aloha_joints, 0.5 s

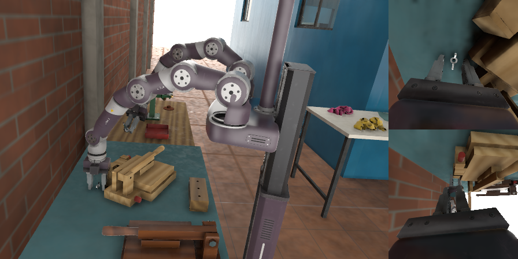R joints 7 57 35 56 -115 -56 28, 537 -79 174, 7 75 -66, -99 -3 -14, 17. L joints -1 83 20 44 0 33 106, 548 183 15, 0 0 -100, -96 -26 0, 44. Torso joints 871. Base. Camera 1 1100 683, 17 -92 -35, -97 -22 10
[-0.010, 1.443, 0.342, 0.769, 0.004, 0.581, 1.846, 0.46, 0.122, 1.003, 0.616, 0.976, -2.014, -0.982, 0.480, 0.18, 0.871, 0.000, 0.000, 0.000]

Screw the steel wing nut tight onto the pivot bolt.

[-0.010, 1.447, 0.338, 0.765, 0.003, 0.586, 1.845, 0.00, 0.123, 1.003, 0.616, 0.976, -2.014, -0.983, 0.480, 0.00, 0.871, 0.000, 0.000, 0.000]
